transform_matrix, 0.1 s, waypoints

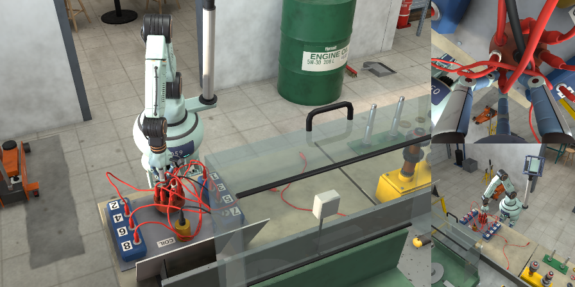R 329 -145 127, 1 3 -100, 21 -98 -2, 10, tips 0 -15 146, 12 7 146, -9 5 145. Base. Camera 1617 -423 1280, -74 29 -60, 38 92 -3
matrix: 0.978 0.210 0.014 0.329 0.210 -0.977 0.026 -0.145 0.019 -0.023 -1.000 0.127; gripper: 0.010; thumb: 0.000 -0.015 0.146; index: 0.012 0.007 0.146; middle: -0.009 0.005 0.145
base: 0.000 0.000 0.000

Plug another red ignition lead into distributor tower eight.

matrix: 0.978 0.208 0.003 0.329 0.207 -0.978 0.028 -0.145 0.008 -0.027 -1.000 0.107; gripper: 0.000; thumb: 0.000 -0.005 0.142; index: -0.001 -0.001 0.139; middle: 0.001 -0.001 0.140
